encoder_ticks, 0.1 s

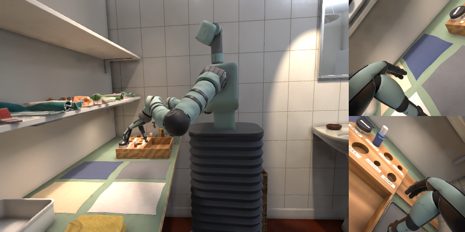R joints 7 49 -9 117 59 -86 53, 431 -331 146, 0 0 -100, 100 3 0, 65, tips 12 0 105, 18 78 105, 3 78 105. L joints 25 57 -36 133 61 -106 99, 398 231 183, 0 0 -100, -100 -10 0, 81, tips 13 10 103, 18 -89 104, 3 -90 105. Torso joints 343. Base. Camera 14 1196 438, 19 -97 -14, -98 -19 -4
2130,2608,1941,3384,2721,1073,2654,65,12,0,105,18,78,105,3,78,105,2334,2699,1642,3558,2742,845,3175,81,13,10,103,18,-89,104,3,-90,105,343,0,0,2048

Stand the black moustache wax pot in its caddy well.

2043,2641,1991,3397,2724,1143,2606,69,12,-1,105,18,79,105,3,80,105,2334,2699,1641,3558,2742,844,3176,81,13,10,103,18,-89,104,3,-90,105,343,0,0,2048
